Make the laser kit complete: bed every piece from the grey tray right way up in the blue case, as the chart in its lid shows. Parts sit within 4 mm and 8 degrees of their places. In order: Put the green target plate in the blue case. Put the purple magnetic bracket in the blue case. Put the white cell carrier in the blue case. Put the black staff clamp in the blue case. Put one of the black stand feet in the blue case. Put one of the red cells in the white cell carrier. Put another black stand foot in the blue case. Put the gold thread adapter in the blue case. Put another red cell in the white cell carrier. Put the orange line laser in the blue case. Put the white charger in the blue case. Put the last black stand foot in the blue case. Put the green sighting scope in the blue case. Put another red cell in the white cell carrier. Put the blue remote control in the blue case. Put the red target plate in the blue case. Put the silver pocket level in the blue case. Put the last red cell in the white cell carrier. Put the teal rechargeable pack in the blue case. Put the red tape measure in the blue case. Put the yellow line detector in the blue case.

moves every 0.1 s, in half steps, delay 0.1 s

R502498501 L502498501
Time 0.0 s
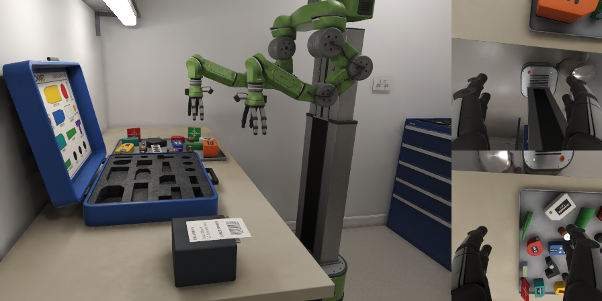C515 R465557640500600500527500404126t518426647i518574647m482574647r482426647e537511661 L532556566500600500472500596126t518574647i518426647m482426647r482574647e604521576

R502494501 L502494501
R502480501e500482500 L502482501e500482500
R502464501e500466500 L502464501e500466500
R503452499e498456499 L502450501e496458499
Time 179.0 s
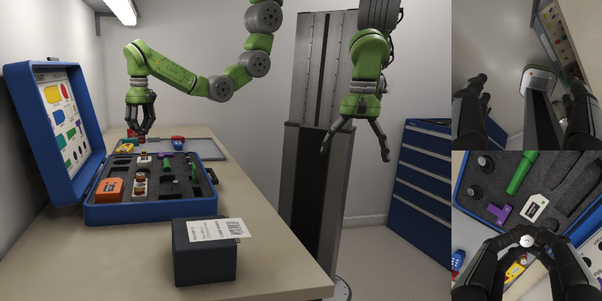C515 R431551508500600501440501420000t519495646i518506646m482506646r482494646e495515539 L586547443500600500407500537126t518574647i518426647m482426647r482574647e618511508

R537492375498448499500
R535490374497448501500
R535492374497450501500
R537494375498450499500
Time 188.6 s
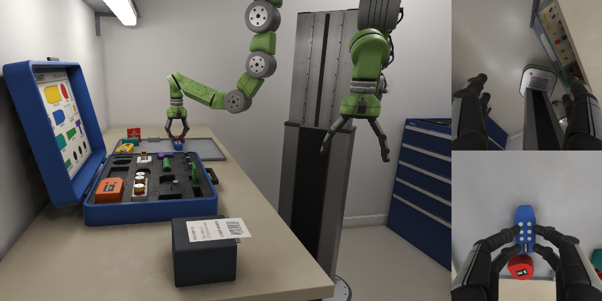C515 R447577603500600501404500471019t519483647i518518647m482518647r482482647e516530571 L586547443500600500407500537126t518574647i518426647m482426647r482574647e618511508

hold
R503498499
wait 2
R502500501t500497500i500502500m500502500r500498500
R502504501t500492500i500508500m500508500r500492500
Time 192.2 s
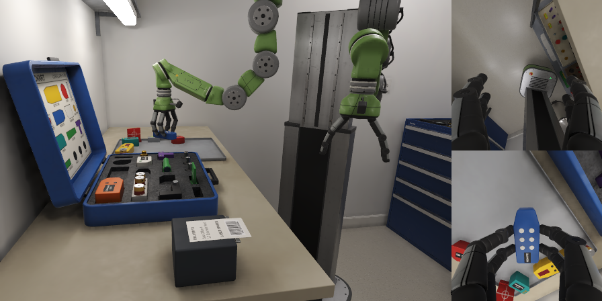C515 R438563566500600501468501405036t519474647i518526647m482527646r482474646e510523562 L586547443500600500407500537126t518574647i518426647m482426647r482574647e618511508

R487476372497408501500
R491480371498410499500
R494484368498410499500
R499490368497410501500
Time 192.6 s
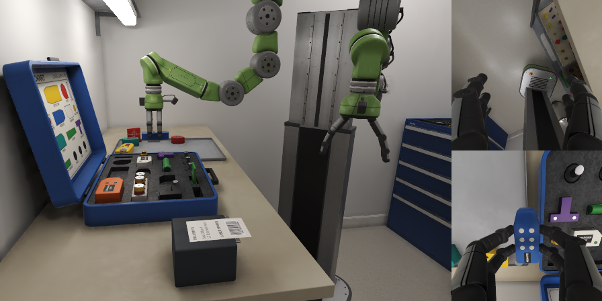C515 R434559537500600501536501407036t519474647i518526647m482527646r482474646e505518553 L586547443500600500407500537126t518574647i518426647m482426647r482574647e618511508

R503496367497410501500
R508498367497410501500
R514498367497410501500
R520500367497410501500
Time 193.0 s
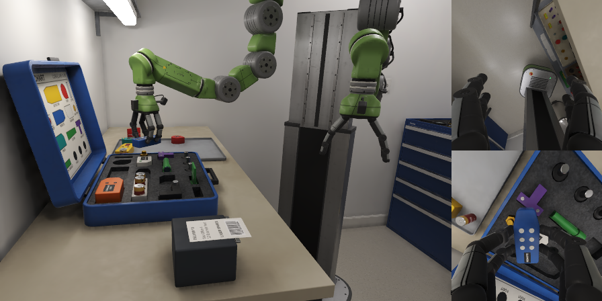C515 R435558507500600501587500452036t519474647i518526647m482527646r482474646e500514541 L586547443500600500407500537126t518574647i518426647m482426647r482574647e618511508

R523506377497418501500
R522514393497428501500
R516524419497444501500
R512534449497464501500
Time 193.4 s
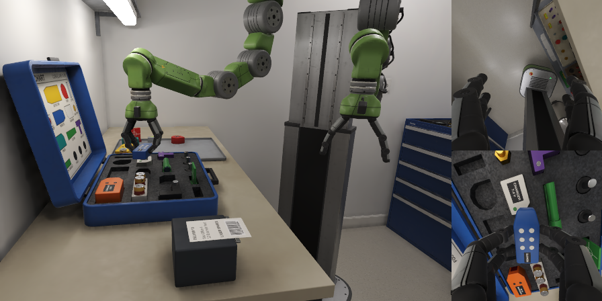C515 R439561481500600501600500509036t519474647i518526647m482527646r482474646e498511529 L586547443500600500407500537126t518574647i518426647m482426647r482574647e618511508

R507534475496482501500
R503526492496494501500
R501516503
R501506504
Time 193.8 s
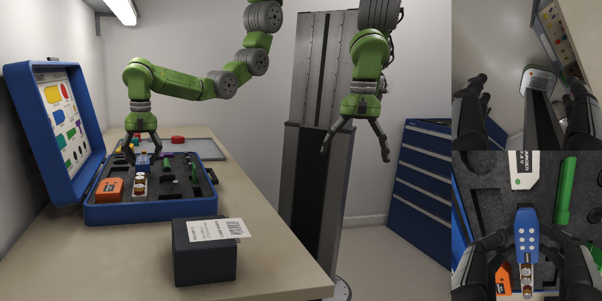C515 R441568476500600500598500522036t519474647i518526647m482527646r482474646e498512528 L586547443500600500407500537126t518574647i518426647m482426647r482574647e619511508

hold
hold
R499504504
R497508508
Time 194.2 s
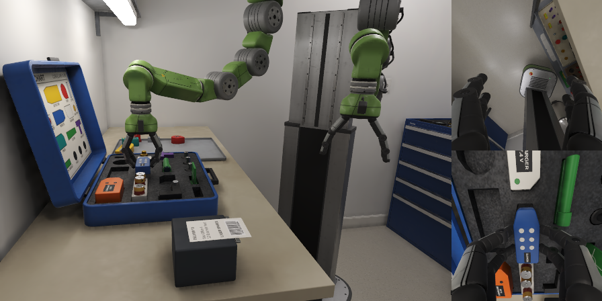C515 R441568476500600499598500521036t519474647i518526647m482527646r482474646e498512528 L586547443500600500407500537126t518574647i518426647m482426647r482574647e618511508

R497508508
R501508504
R501506503
R502502501
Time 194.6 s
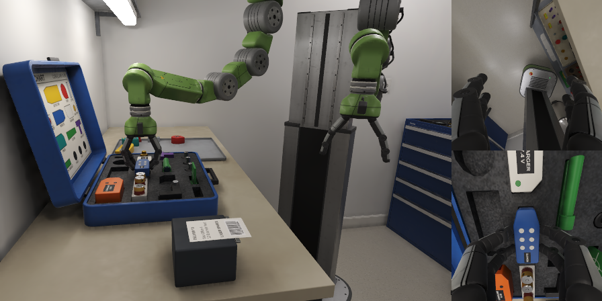C515 R440571477500600499598500521036t519474647i518526647m482527646r482474646e498513529 L586547443500600500407500537126t518574647i518426647m482426647r482574647e618511508

R502500501
hold
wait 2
R502498501
R503500499
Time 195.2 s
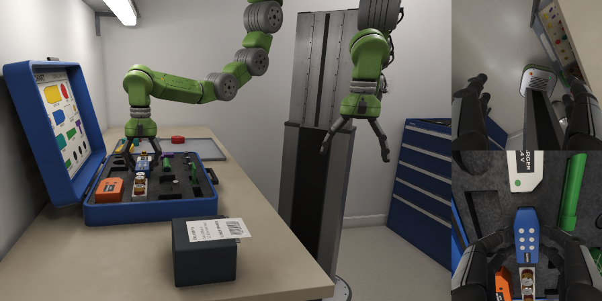C515 R440571477500600499598500521036t519474647i518526647m482527646r482474646e498513529 L586547443500600500407500537126t518574647i518426647m482426647r482574647e618511508

R504504499
R504508499
R502510501
R501508503
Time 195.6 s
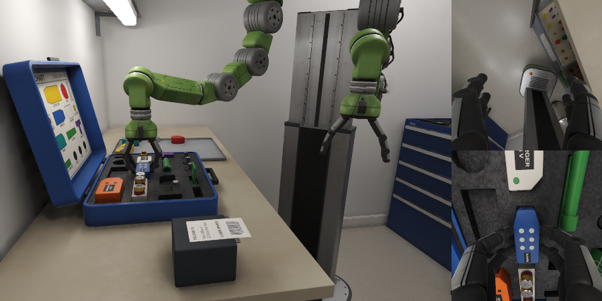C515 R440573477500600500598500521036t519474647i518526647m482527646r482474646e498513528 L586547443500600500407500537126t518574647i518426647m482426647r482574647e618511508

R501508503
R502508501
hold
hold
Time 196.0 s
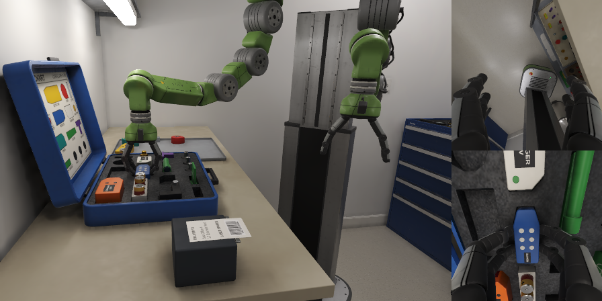C515 R440575477500600500598500521036t519474647i518526646m482526646r482474646e498514528 L586547443500600500407500537126t518574647i518426647m482426647r482574647e618511508

hold
R502504501t500509498i500487497m500488497r500512497
R501506503t500499500i500499500m500499500r500501500
Ri500501500m500501500r500499500
R503504503t500499500i500502500m500501500r500499500
R504500501t500499500i500502500m500502500r500498500
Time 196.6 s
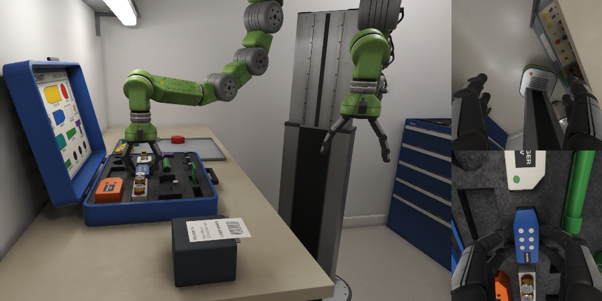C515 R440575477500600499598500521040t519472647i518528646m482528646r482472647e498514528 L586547443500600500407500537126t518574647i518426647m482426647r482574647e618511508

R504498501t500498500i500503500m500503500r500498500
R501486503t500495500i500505501m500505500r500495500
R501470503i500505500m500504500r500494500
R502452501i500503500m500502500r500497500
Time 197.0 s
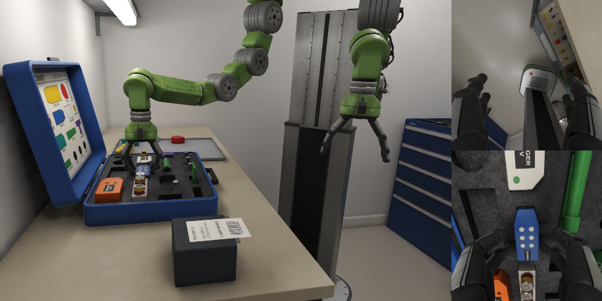C515 R440572477500600499598500521048t519468647i518532647m482532646r482468647e498513529 L586547443500600500407500537126t518574647i518426647m482426647r482574647e618511508

R502442501t499500500i500501500
R503450503
R501464503
R500480500
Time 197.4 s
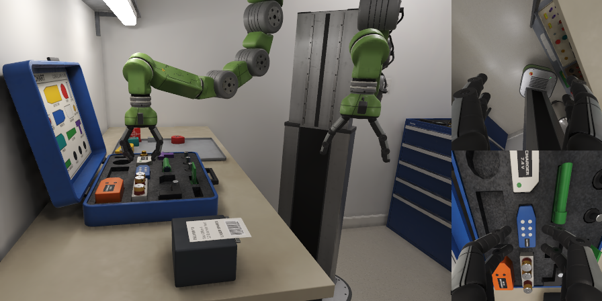C515 R440562477499600499598501521050t518468647i518533647m482533646r482467647e498510528 L586547443500600500407500537126t518574647i518426647m482426647r482574647e618511508

hold
hold
hold
hold
R503496503e499498497 L501504503e499506497
